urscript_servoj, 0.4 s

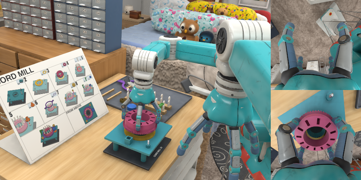R joints 63 65 -50 122 -93 97 81, 398 -258 853, 0 0 -100, -97 24 0, 102, tips 0 -58 124, 59 0 124, 0 58 124, -57 0 124. L joints 106 62 -58 126 -57 99 3, 304 160 1045, 0 0 -100, 0 -100 0, 126, tips 0 73 123, 73 0 123, 0 -73 123, -73 0 123. Torso joints 339. Base. Camera 520 581 1380, -10 -89 -44, -99 9 5
servoj([1.0996, 1.1360, -0.8810, 2.1265, -1.6304, 1.7014, 1.4209]) # right
rq_move(49) # right
set_thumb([0.000, -0.058, 0.124]) # right
set_index([0.059, 0.000, 0.124]) # right
set_middle([0.000, 0.058, 0.124]) # right
set_ring([-0.057, 0.000, 0.124]) # right
servoj([1.8552, 1.0779, -1.0114, 2.1934, -0.9966, 1.7228, 0.0455]) # left
rq_move(0) # left
set_thumb([0.000, 0.073, 0.123]) # left
set_index([0.073, 0.000, 0.123]) # left
set_middle([0.000, -0.073, 0.123]) # left
set_ring([-0.073, 0.000, 0.123]) # left
set_torso([0.339])
set_base([0.000, 0.000, 0.0000])

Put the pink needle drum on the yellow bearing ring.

servoj([1.0771, 1.1202, -0.9079, 2.1271, -1.6792, 1.6859, 1.4082]) # right
rq_move(79) # right
set_thumb([0.000, -0.046, 0.125]) # right
set_index([0.041, -0.003, 0.125]) # right
set_middle([-0.002, 0.040, 0.124]) # right
set_ring([-0.038, -0.003, 0.124]) # right
set_base([0.000, 0.000, 0.0003])
